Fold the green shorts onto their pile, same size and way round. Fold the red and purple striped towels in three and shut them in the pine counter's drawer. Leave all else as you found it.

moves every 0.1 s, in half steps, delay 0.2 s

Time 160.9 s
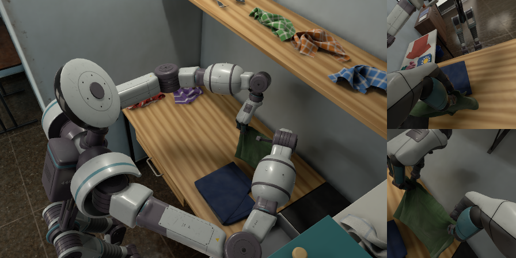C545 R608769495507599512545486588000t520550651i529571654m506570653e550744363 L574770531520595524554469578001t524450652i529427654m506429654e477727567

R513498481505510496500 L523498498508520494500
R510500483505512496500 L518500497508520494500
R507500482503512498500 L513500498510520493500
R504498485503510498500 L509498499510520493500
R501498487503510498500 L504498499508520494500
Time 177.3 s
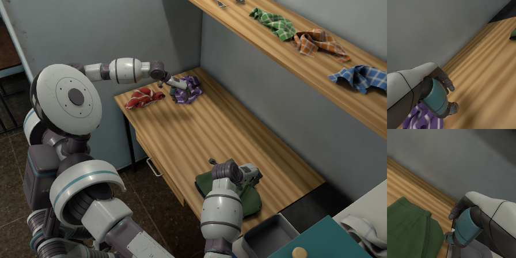C545 R568789461512599508583486554037t521529653i530587655m506587654e519755329 L489810626505600500403504475033t521469653i530415654m505415654e348754604

L488520593500466503500
L490522589500466503500
L493524579501466502500
L495528568502466503500e526506501
L496532555502468503500
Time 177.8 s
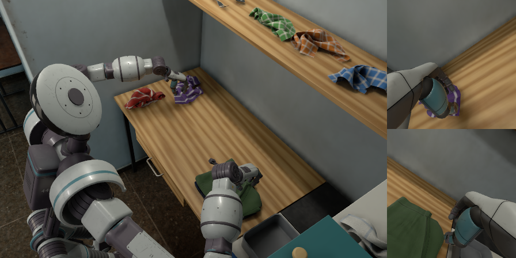C545 R568789461512599508583486554037t521529653i530587655m506587654e519755329 L486815651502600499415501447033t521469653i530415654m505415654e353756604

L497538537501470502500
L499544518501474502500
L500550507501486502500
L501550502
L500532500
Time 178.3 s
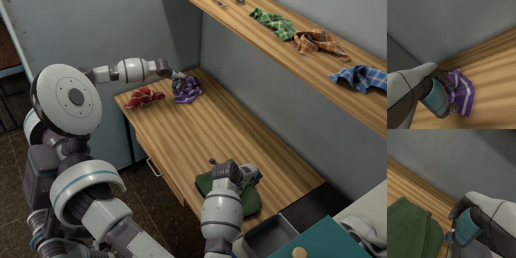C545 R568789461512599508583486554037t521529653i530587655m506587654e519755329 L485824664501600499434500425033t521469653i530415654m505415654e359760604

L500512497
hold
hold
hold
hold
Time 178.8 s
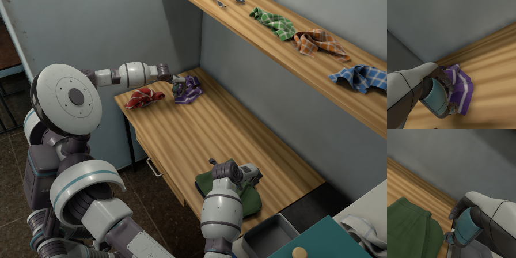C545 R568789461512599508583486554037t521529653i530587655m506587654e519755329 L485831664500600500436500424033t521469653i530415654m505415654e360763603

hold
L500514500500498500500
L500528500
L502536499
L501532502
L498522501
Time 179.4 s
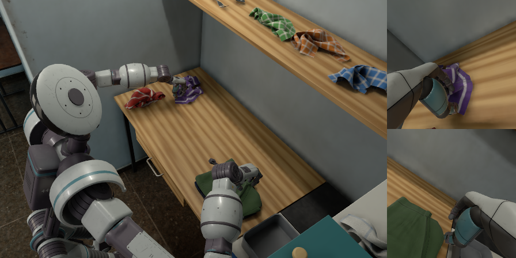C545 R568789461512599508583486554037t521529653i530587655m506587654e519755329 L485834664500600500436500423033t521469653i530415654m505415654e361764603

hold
hold
hold
hold
L500504500
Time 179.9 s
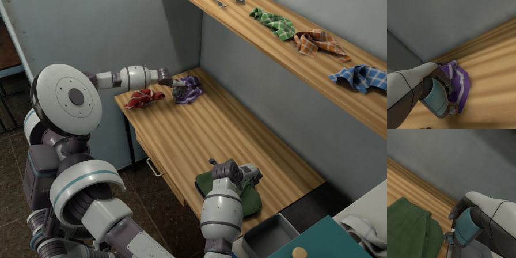C545 R568789461512599508583486554037t521529653i530587655m506587654e519755329 L485839664500600500436500423033t521469653i530415654m505415654e361766602

L500506500
L500508500
L500506500
L500508500
L500508500
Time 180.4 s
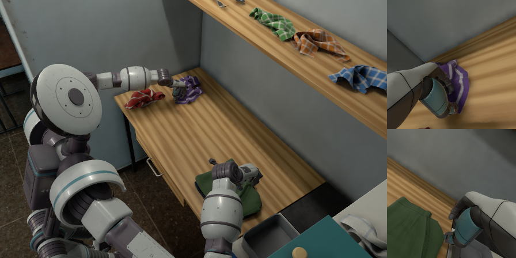C545 R568789461512599508583486554037t521529653i530587655m506587654e519755329 L485840664500600500436500423033t521469653i530415654m505415654e361766602

L500508500
L500508500
L500508500
L500510500
hold
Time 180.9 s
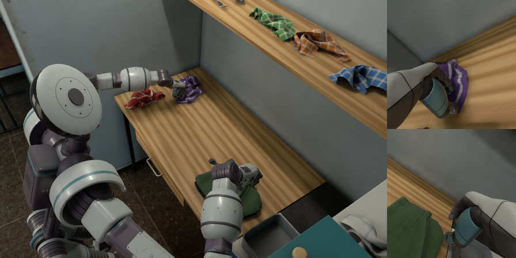C545 R568789461512599508583486554037t521529653i530587655m506587654e519755329 L485841664500600500436500423033t521469653i530415654m506415654e362767602

hold
Li500499501
hold
hold
Lm501499500
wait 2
L499510498501500502500t501500501
hold
L500508500500500500500t500499500i500501500m500501500
L500510500t500496499i500504499
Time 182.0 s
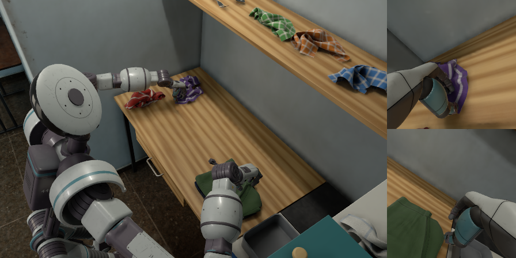C545 R568789461512599508583486554037t521529653i530587655m506587654e519755329 L485841664501600501436501423033t521469653i530416655m506415654e361767602

Lt501489497i500508498m499503499
Lt502485497i500510498m500504499
Lt502486497i500509498m500504499
Lt502483495i500512497m500506499
Lt501486496i500511497m500506499
L500508500t500492497
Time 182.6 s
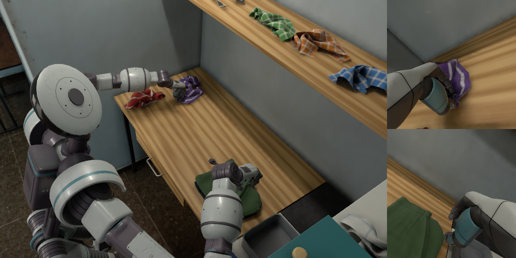C545 R568789461512599508583486554037t521529653i530587655m506587654e519755329 L485842664501600501436502423009t523453650i530426653m506420653e361767602

Lt500497500i500505499
Lt499501501i500502500m500501501
Lt499503502i500501501m500500501
L499510498t499504502i500499501
hold
Lt500503501m500500501
Lt500502501i500500501
Lt500496499i500503500m500502500
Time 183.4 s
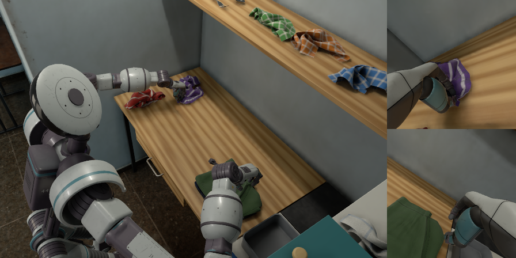C545 R568789461512599508583486554037t521529653i530587655m506587654e519755329 L485842664502600501436502423004t522451651i530430653m506425653e361767602

L500510500t501489496i499508497m500505498
Lt502480492i499513495m500508497
L499510498t502481492i499513495m500507498
Lt503479491i500514494m500506498
Li500515494m500506498
Lt503478491i500516494
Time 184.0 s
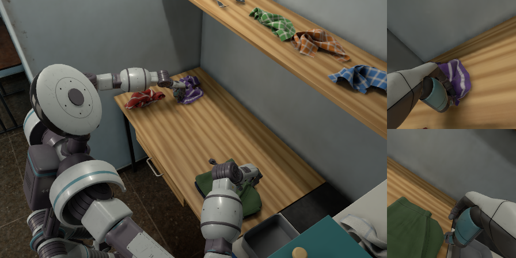C545 R568789461512599508583486554037t521529653i530587655m506587654e519755329 L485842664502600501436502423000t522449651i529432653m506429652e361767602

hold
Lm501506498
Lt503481492i500515494
hold
L500508500m500505499
Lt503480491m500505498
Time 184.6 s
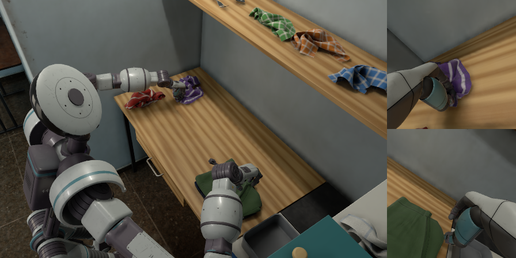C545 R568789461512599508583486554037t521529653i530587655m506587654e519755329 L485842664502600501436502423000t521445650i530434653m506432652e361767602

Li498516494m500505498
hold
Li498516493
Lt503479491m500505498
L500510500
L500500500500500500500
L499486498501502502500i500517493m501505498
L500466497503504500500
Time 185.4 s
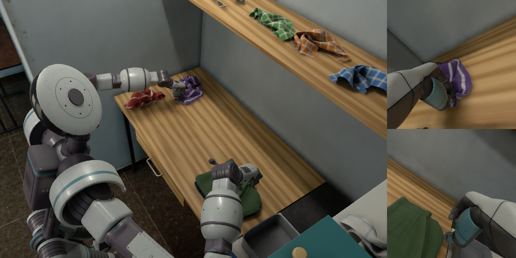C545 R568789461512599508583486554037t521529653i530587655m506587654e519755329 L485841664502600501436502423000t521445650i529434653m506434652e361767602

L500438493502506499500
L499420488502508499500t504479491m500504498
L502412486502508499500
L502416486502508499500m500504498e483466507
L501448492502506499500i496517492
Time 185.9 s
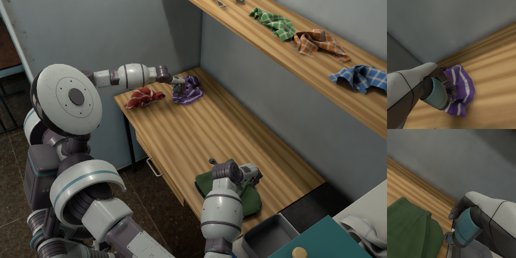C545 R568789461512599508583486554037t521529653i530587655m506587654e519755329 L485829663502600503433503426000t521443650i533435654m507436652e358763603

L500482497i496518492
hold
Lt504480490i498518492
L501504502t503488494i498511495m500499500
L502508503500502500500t500511500i499493500m499486502
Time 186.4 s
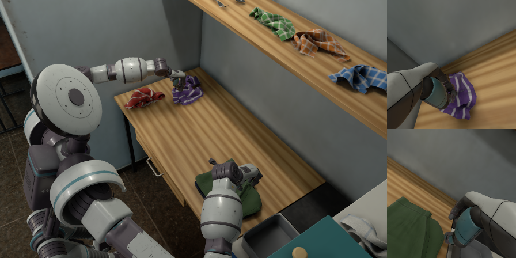C545 R568789461512599508583486554037t521529653i530587655m506587654e519755329 L486818661503600504430505429000t521443650i531434654m506436652e355758604

L502514506498502501500t500531502i501475502m499478503
L501520509498502501500t500531503i501475502m499474502
L503522510498502501500t500525502i499479501
L503522510498504501500i498491499
L503522508498504501500i499497499
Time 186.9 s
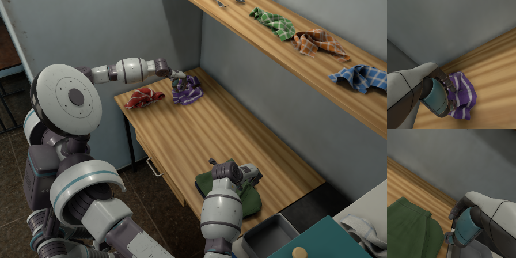C545 R568789461512599508583486554037t521529653i530587655m506587654e519755329 L486820662503600503429504429033t521468652i532414656m505414655e357759604

L502522506498502501500t500501500
L501522504498502501500
L501522504498502501500
L501522502t501499501i499501500m501500500
L501522502
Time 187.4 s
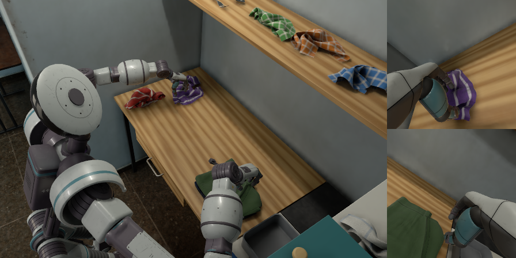C545 R568789461512599508583486554037t521529653i530587655m506587654e519755329 L486826664501600501427502431052t521479653i531406655m505406654e359762603

L501522502
L501522502
L500522500
L498524501
L500524500
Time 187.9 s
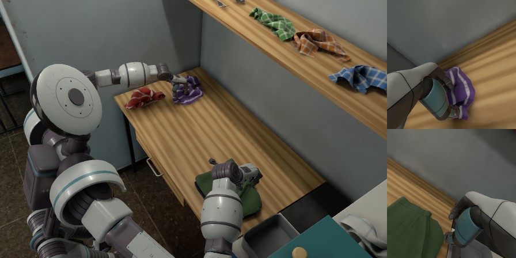C545 R568789461512599508583486554037t521529653i530587655m506587654e519755329 L487832664501600501427501432051t521478654i530407655m506406655e361764603

L500522500
L500518500
L500516500
L500510500
hold
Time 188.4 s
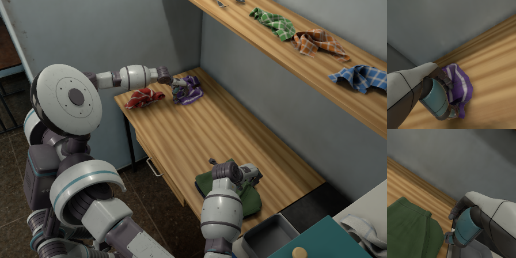C545 R568789461512599508583486554037t521529653i530587655m506587654e519755329 L487838664501600501427501432051t521478654i530407655m506406655e361766602

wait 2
L500502500
L500506500
L500508500
L500508500
L500508500
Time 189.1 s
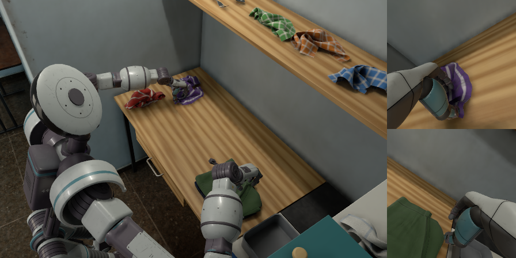C545 R568789461512599508583486554037t521529653i530587655m506587654e519755329 L487840664501600501427501432051t521478654i530407655m506406655e362767602

L500508500
L500508500
hold
hold
L501510502
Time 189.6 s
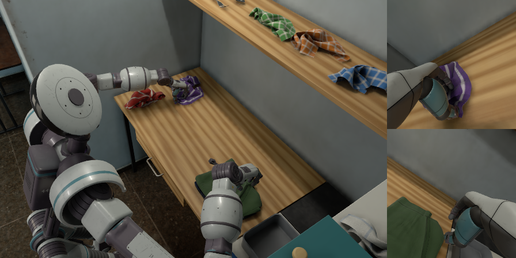C545 R568789461512599508583486554037t521529653i530587655m506587654e519755329 L487841664501600501427501432050t521477654i530407655m506406655e362768602

Lt500501499
hold
L500508500
Lt501500500
hold
Lt502499501
hold
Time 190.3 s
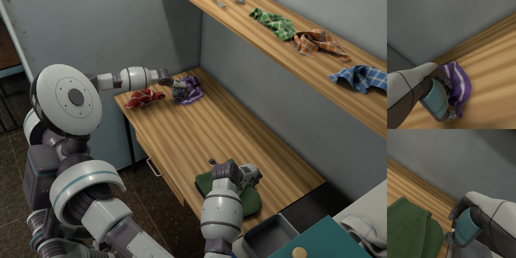C545 R568789461512599508583486554037t521529653i530587655m506587654e519755329 L487841664501600500427501432051t521478653i530407655m506406655e362768602

L498508501500500500500
L498510501498500501500
hold
L501508502498500501500
hold
L500510500
hold
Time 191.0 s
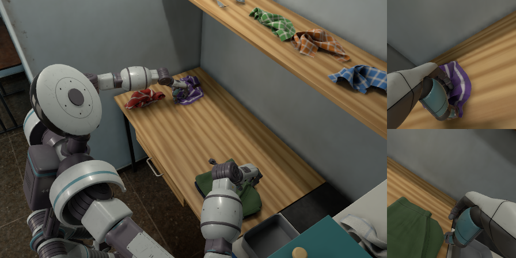C545 R568789461512599508583486554037t521529653i530587655m506587654e519755329 L487841664500600499427499432050t521478653i530407655m506406655e363768602

Li501499500
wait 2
Li500499500
hold
L500510500500500503500
hold
Lt500498500i500501500m500502500
Lt500494499i500503500
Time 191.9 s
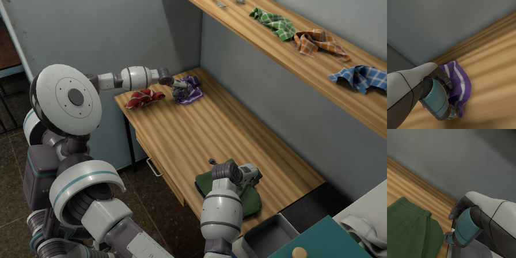C545 R568789461512599508583486554037t521529653i530587655m506587654e519755329 L487841664499600499427499432050t522477653i530407654m506406654e364768602

Lt501486498i500508499m500504499
Lt501480496i500512498m500506498
Lt501479495i500515497m500508498
L497510500t501487497i500511498m500507499
Lt500496500i500505500
Lt500503502i500501501m500502501
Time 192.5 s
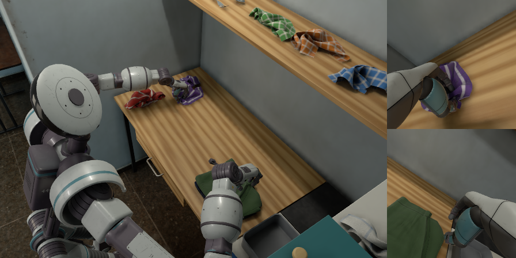C545 R568789461512599508583486554037t521529653i530587655m506587654e519755329 L487842664499600499427499432021t523458650i530418652m506413653e364768602

L498510501t499505502i500499501
Lt499505502
Lt499505502i500498502m500501501
Lt499506502i500497502m500500501
hold
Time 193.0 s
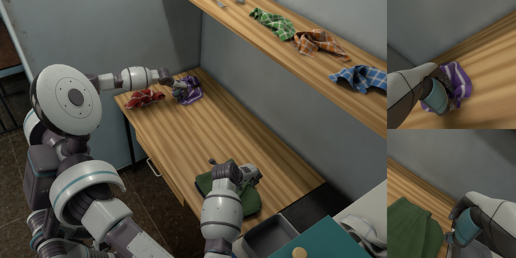C545 R568789461512599508583486554037t521529653i530587655m506587654e519755329 L487842665499600499427499432016t522457651i530422652m506418653e364768601

L497512500t500506501i500495501m500499500
Lt500508501i500494501m500498500
Lt500509501i500493501m500497500
L498510501t500508501i500493501
Lt500507501i500493501
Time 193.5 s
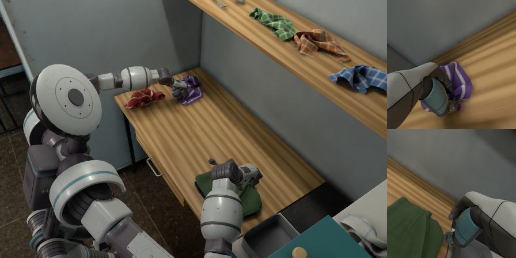C545 R568789461512599508583486554037t521529653i530587655m506587654e519755329 L487841664499600499427499432024t522463652i530420654m506417654e364768601

Lt500502501i500498501m500502500
Lt500496500i500501500m500501500
Lt501488498i500506499m500503499
Lt502482496i500510498m500504499
Lt502479494i500512497m500506498
Lt502483494i500511497m500506498
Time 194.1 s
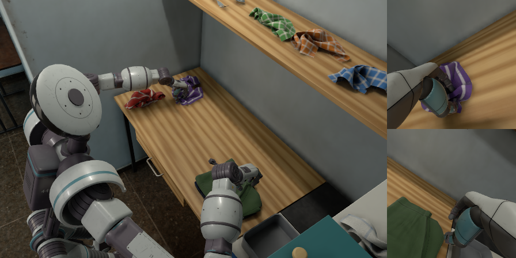C545 R568789461512599508583486554037t521529653i530587655m506587654e519755329 L487841664499600499427498432026t521464653i530419654m506417654e364768602

Lt502483494i500512496m500506498
L497510500t502485495i500511497
Lt503482494i499514496m500505499
Lm500505500
Lt503485494i499512496m500506499
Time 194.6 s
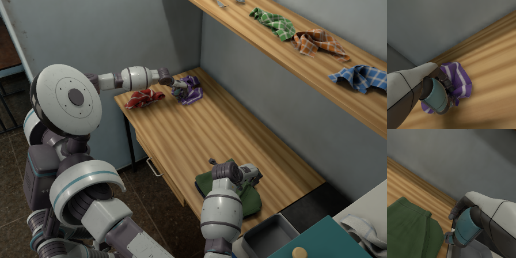C545 R568789461512599508583486554037t521529653i530587655m506587654e519755329 L487842665499600499427499432002t521449649i530428651m506424651e364768601

Lt504484493i500513496m500506498
L497512500t504482493m500506498
Li500514495m500506498
L497512500m500507498
Lt504481492i500515495
L497510500
Lt504480492m501507498
hold
Li499515494m501507497
Lt503478491i499516494m500508497
hold
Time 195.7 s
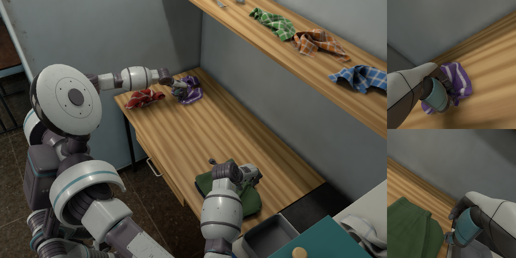C545 R568789461512599508583486554037t521529653i530587655m506587654e519755329 L487841665499600499427499432000t521449650i531430653m506427653e364768601

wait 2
L500488500i499517494
L500472497500502500500
L499450496502504499500t503477490i498517493m501508496
L498434494502504499500m501509497
L500422490503504498500
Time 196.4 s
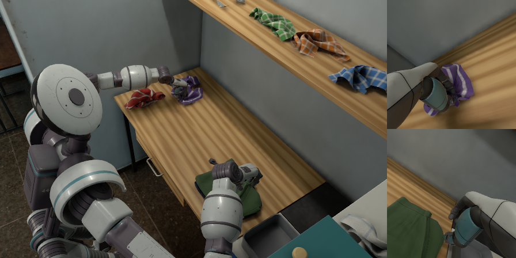C545 R568789461512599508583486554037t521529653i530587655m506587654e519755329 L487838664499600499426499432000t521449651i531431654m506428653e363767602

L500424490503504498500
L502428489502504496500t504476490i500517493m500508496e483470507
L502428489502504496500
L501428487502508496500
L503428483502510496500
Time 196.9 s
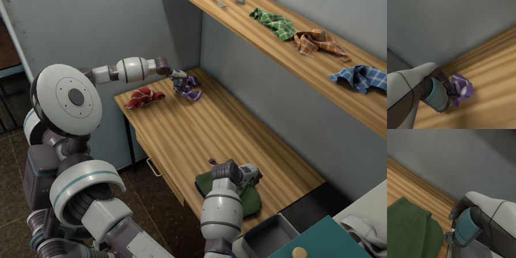C545 R568789461512599508583486554037t521529653i530587655m506587654e519755329 L487817662502600502424503435000t521449651i530430654m506429654e358760603

L504428482502510493500t504475490
L505430479502508493500
L505430476504508495500i499518493m500509496
L506430474504510495500e487478502
L506430474501510494500i499519492e490476503
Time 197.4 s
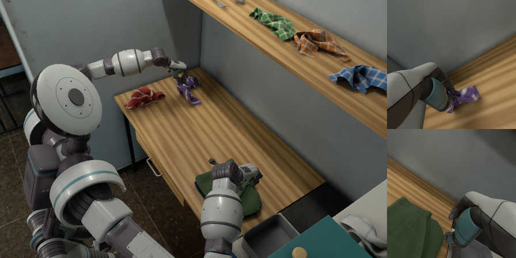C545 R568789461512599508583486554037t521529653i530587655m506587654e519755329 L488798657508600505419509441000t521449651i530430654m506429654e353755604

L506430474501510494500t504475489e492478503
L508430470504510495500i499519492e494482502
L508432470504510495500e494484502
L508430470502510493500e497482502
L506434468502508493500
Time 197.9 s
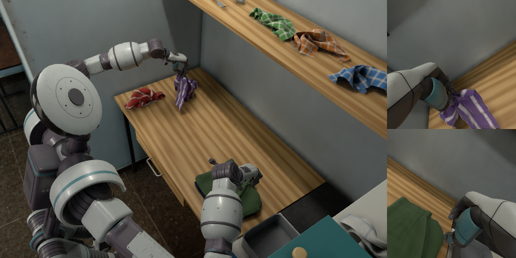C545 R568789461512599508583486554037t521529653i530587655m506587654e519755329 L491779650514599507415515450000t521449652i530430654m505429654e351749605

L506430468504508495500
L506432468504510495500
L508434467502510493500
L508434467502510493500
L506432468502512493500
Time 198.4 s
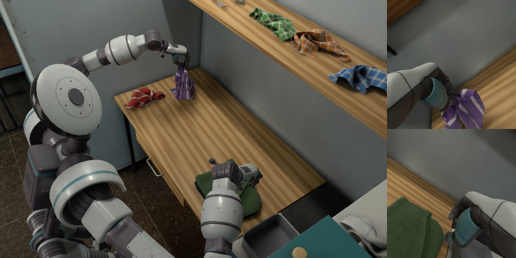C545 R568789461512599508583486554037t521529653i530587655m506587654e519755329 L493760641520598509412522458000t521449652i530430654m505429654e350745605

L505434469502514493500e501482502
L504434468501514492500e501482502
L504434468501514492500e501486502
L505436466500516490500e504490502
L506434464500518490500e504488502
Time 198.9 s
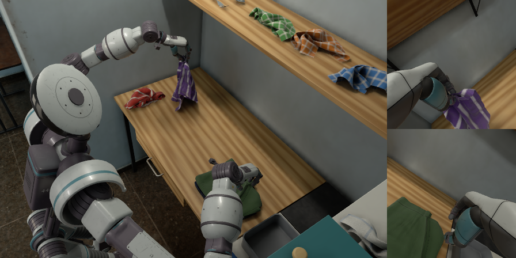C545 R568789461512599508583486554037t521529653i530587655m506587654e519755329 L494742632528596509410529469000t521449652i530430654m505429654e350741606

L506436464500516490500
L504434465502516489500
L503436463503516490500
L503438460501516492500
L505438459500516490500
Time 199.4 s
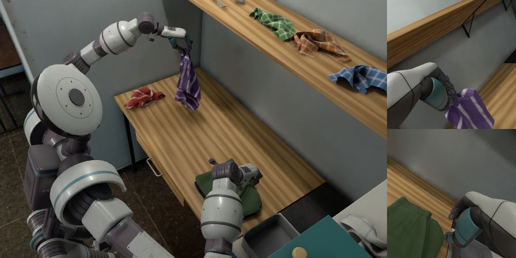C545 R568789461512599508583486554037t521529653i530587655m506587654e519755329 L496724623538593505409538483000t521449652i530430654m505429654e352738606

L506440461500516490500
L505438462502516489500
L503440460503516490500e518486501
L502450466501514492500e516486501
L504462475501510494500
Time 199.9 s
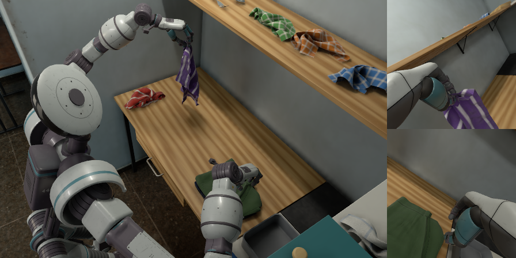C545 R568789461512599508583486554037t521529653i530587655m506587654e519755329 L498707612546589501411546497000t521449652i530430654m505429654e356736607

L503484488500506497500
L500494497499502498500
hold
hold
hold
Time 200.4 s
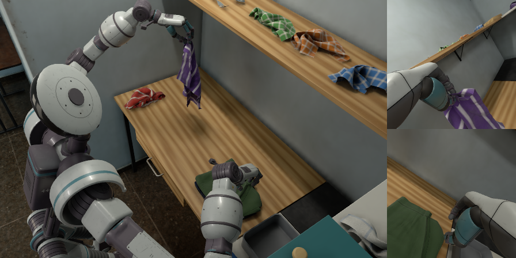C545 R568789461512599508583486554037t521529653i530587655m506587654e519755329 L498700607549587498413549503000t521449652i530430654m505429654e359734607

hold
hold
hold
hold
hold
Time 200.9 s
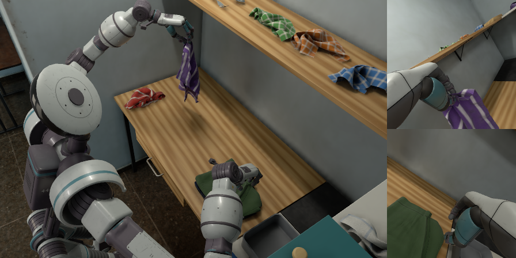C545 R568789461512599508583486554037t521529653i530587655m506587654e519755329 L498700607549587498413549503000t521449652i530430654m505429654e359735607

hold
hold
hold
hold
hold
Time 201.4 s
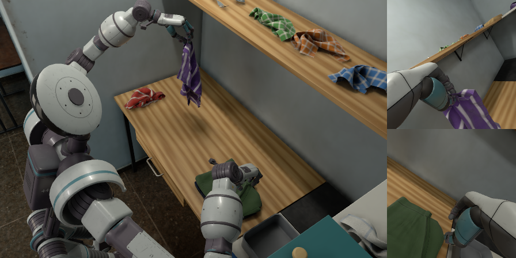C545 R568789461512599508583486554037t521529653i530587655m506587654e519755329 L498700607549587498413549503000t521449652i530430654m505429654e359735607

hold
hold
hold
hold
hold
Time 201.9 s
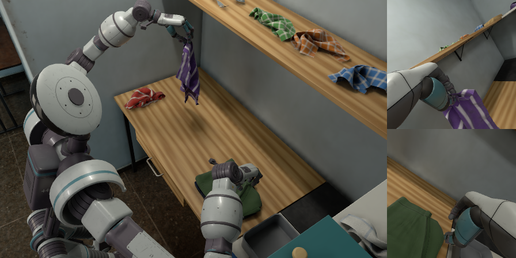C545 R568789461512599508583486554037t521529653i530587655m506587654e519755329 L498700607549587498413549503000t521449652i530430654m505429654e359735607

hold
hold
hold
hold
hold
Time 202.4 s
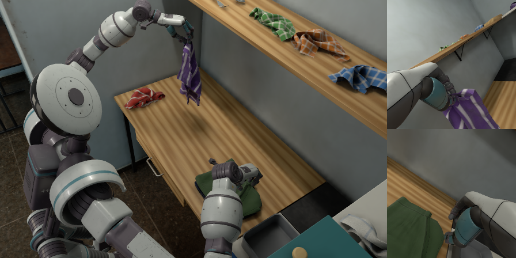C545 R568789461512599508583486554037t521529653i530587655m506587654e519755329 L498700607549587498413549503000t521449652i530430654m505429654e359735607

hold
hold
hold
hold
hold
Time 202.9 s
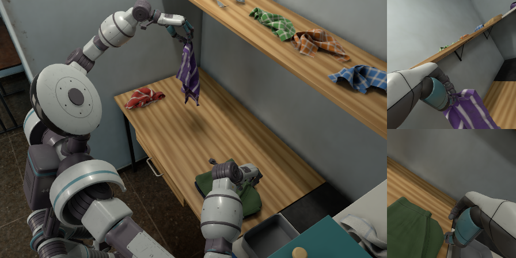C545 R568789461512599508583486554037t521529653i530587655m506587654e519755329 L498700607549587498413549503000t521449652i530430654m505429654e359735607

hold
hold
hold
hold
hold
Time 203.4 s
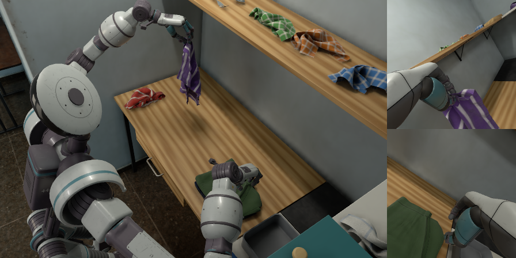C545 R568789461512599508583486554037t521529653i530587655m506587654e519755329 L498700607549587498413549503000t521449652i530430654m505429654e359735607

hold
hold
hold
hold
hold
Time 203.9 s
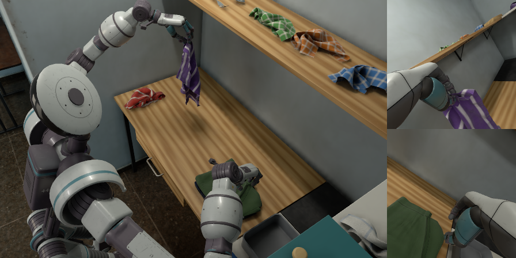C545 R568789461512599508583486554037t521529653i530587655m506587654e519755329 L498700607549587498413549503000t521449652i530430654m505429654e359735607

hold
hold
hold
hold
hold
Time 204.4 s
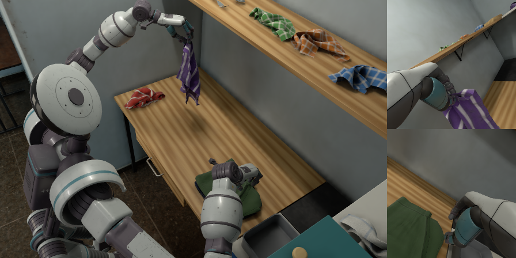C545 R568789461512599508583486554037t521529653i530587655m506587654e519755329 L498700607549587498413549503000t521449652i530430654m505429654e359735607

hold
hold
hold
hold
hold
